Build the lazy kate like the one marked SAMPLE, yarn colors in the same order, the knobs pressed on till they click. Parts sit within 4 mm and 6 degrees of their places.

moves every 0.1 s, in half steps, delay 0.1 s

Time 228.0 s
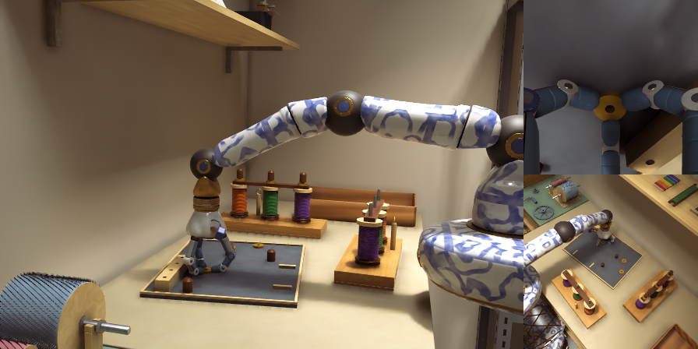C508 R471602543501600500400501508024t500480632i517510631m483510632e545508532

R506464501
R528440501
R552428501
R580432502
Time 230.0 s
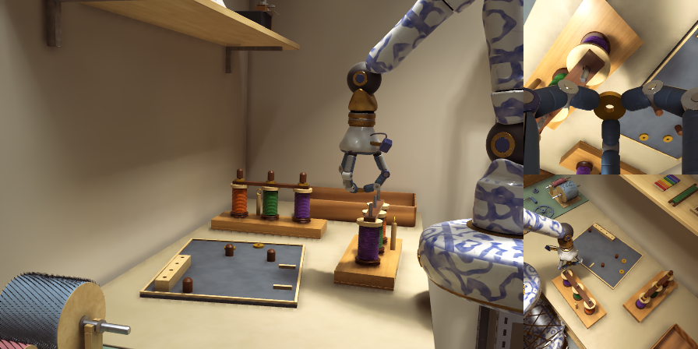C508 R558553543500600501400500508024t500480632i517510631m483510632e611437515

R530518502
R513514501
hold
hold
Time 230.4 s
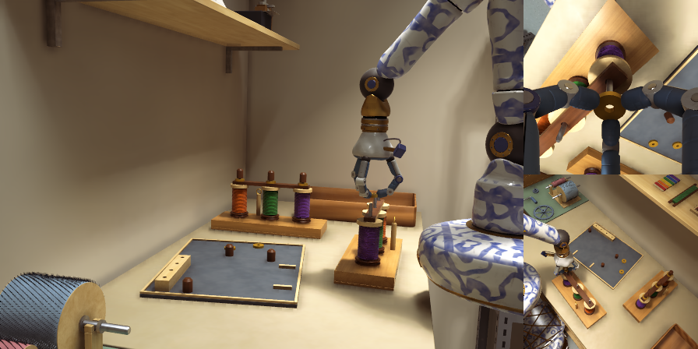C508 R564555543501600500400501508024t500480632i517510631m483510632e614436513

hold
R499508502498500499500
R499518502
R499520502
R502516501
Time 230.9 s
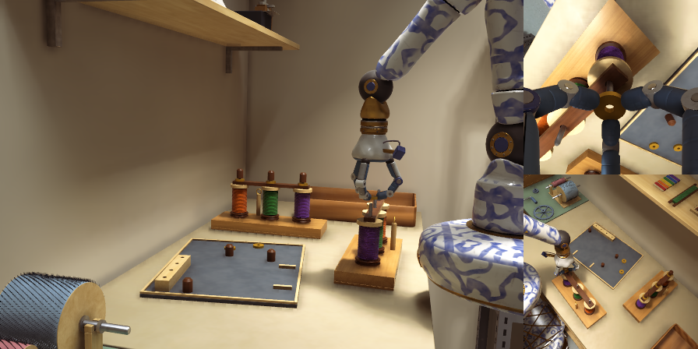C508 R563557543502600500400502508024t500480632i517510631m483510632e612436515

R502512501
R500510500
R500506500
R500502500
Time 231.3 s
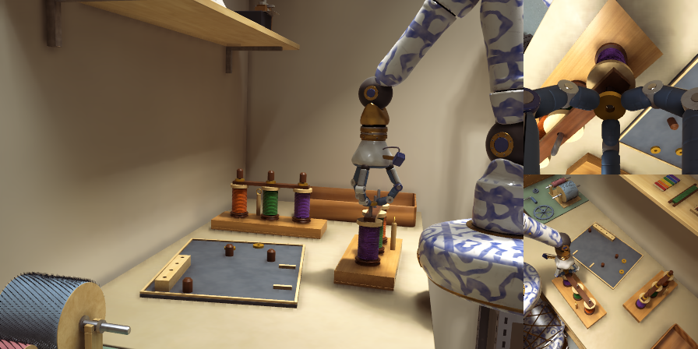C508 R564560543502600499400502508024t500480632i517510631m483510632e611437517

Ri486493491m514490489
hold
R500502500
R500514500
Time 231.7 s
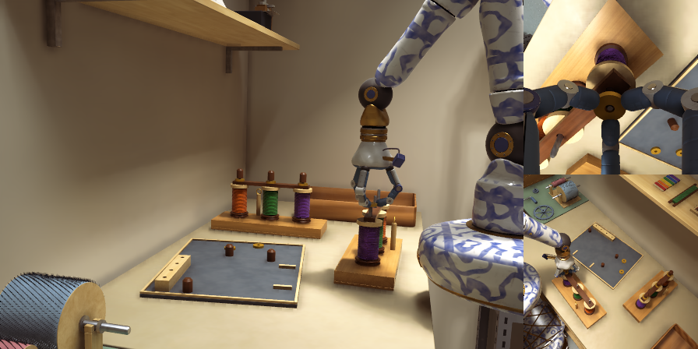C508 R564561543502600499400502508024t500480632i517510631m483510632e611437518

R500526500
R500528500
R500522500
R501512498
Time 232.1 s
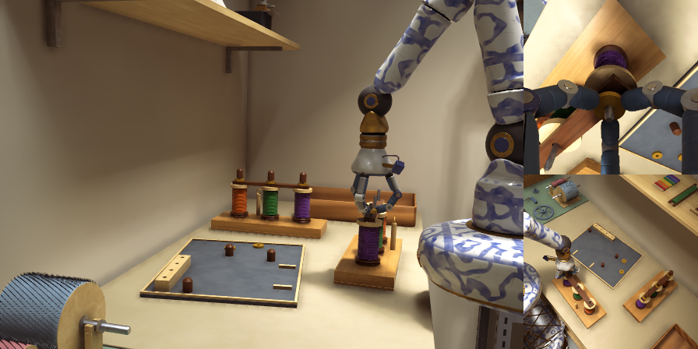C508 R564565543502600499400502508024t500480632i516510631m483509632e607439522

R500504500
R500500500
hold
Rt500508495i490494494m511493492
